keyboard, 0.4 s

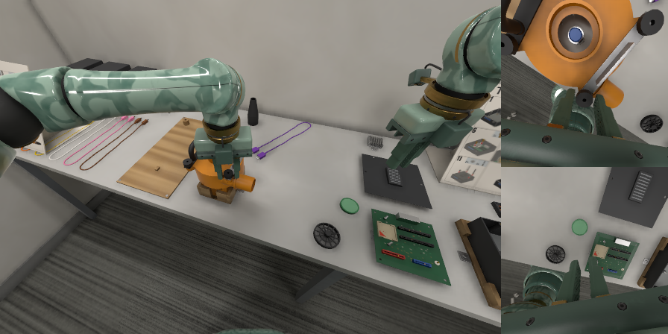R 302 275 263, 2 100 0, 99 -2 17, 14. L -54 347 294, 0 100 0, 100 0 8, 29. Base. Head 0 48. Camera 1294, 0 74 67, 100 0 0

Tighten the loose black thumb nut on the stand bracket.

L> q29
